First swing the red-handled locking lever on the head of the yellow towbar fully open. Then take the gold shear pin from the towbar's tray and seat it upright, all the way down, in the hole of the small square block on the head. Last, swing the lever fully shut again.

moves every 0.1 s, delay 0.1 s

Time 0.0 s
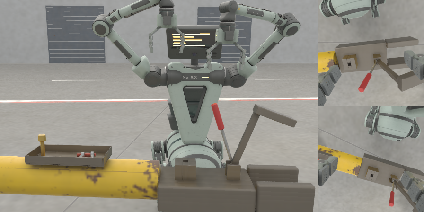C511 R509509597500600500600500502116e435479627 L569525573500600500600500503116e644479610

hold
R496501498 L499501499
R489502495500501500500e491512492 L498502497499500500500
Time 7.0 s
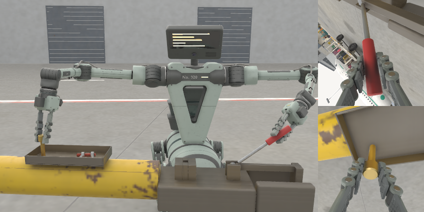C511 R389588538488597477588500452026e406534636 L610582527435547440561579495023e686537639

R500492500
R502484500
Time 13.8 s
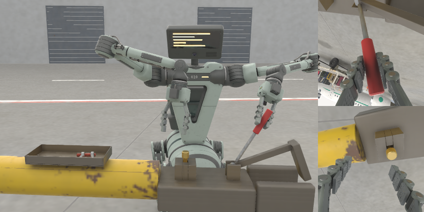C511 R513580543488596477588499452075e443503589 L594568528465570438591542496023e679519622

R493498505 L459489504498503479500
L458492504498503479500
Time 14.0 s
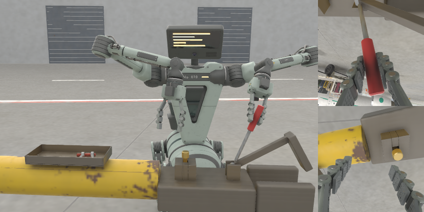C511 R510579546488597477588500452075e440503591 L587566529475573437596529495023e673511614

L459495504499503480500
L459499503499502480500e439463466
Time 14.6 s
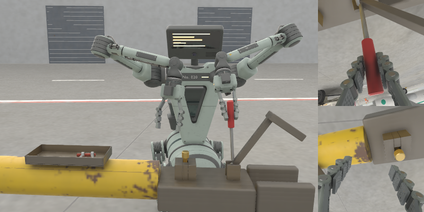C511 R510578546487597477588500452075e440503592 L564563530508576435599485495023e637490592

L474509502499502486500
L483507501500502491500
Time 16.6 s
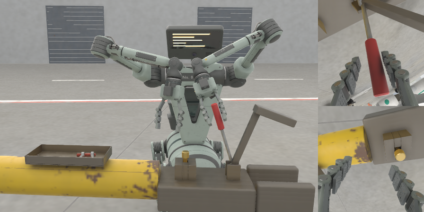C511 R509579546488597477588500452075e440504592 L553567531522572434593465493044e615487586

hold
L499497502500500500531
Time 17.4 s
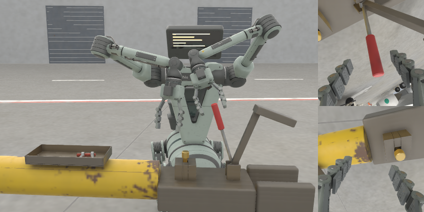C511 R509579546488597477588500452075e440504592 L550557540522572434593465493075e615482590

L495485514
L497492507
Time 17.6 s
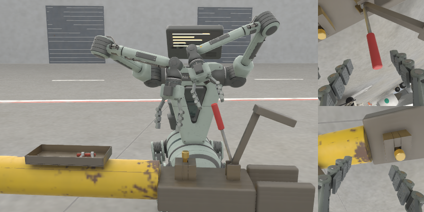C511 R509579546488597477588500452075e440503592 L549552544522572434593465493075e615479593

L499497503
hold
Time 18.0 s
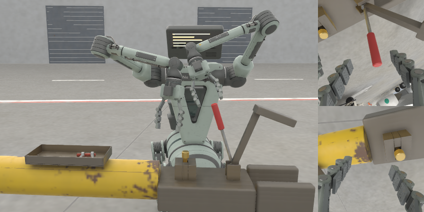C511 R509579546488597477588500452075e440503592 L548551545522572434593465493075e614478594

hold
hold
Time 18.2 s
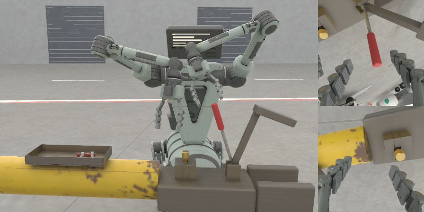C511 R509579546488597477588500452075e440503592 L548551545522572434593465493075e614478594

hold
hold
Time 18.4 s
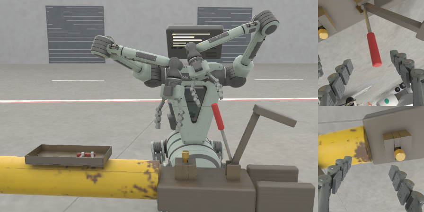C511 R509579546488597477588500452075e440503592 L548551545522572434593465493075e614478594

hold
hold
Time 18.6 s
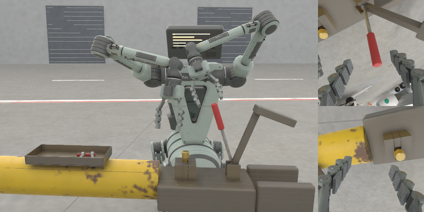C511 R509579546488597477588500452075e440503592 L548551545522572434593465493075e614478594

done
